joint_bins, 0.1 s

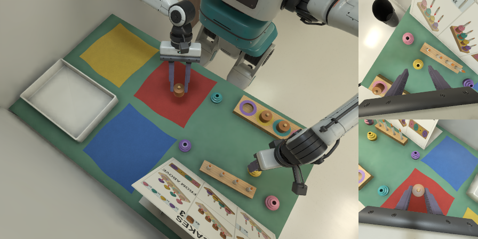R joints 93 21 -92 115 -110 75 -119, 436 32 877, 35 25 -90, 59 -81 0, 40. L joints -46 128 27 88 119 -69 65, 480 422 871, 0 0 -100, 77 -64 0, 68. Torso joints 283. Base. Camera 749 289 1590, -28 -23 -93, -64 77 0

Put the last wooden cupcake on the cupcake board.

128 120 128 126 129 126 122 64 128 128 128 128 128 128 128 135 128 128 128 128
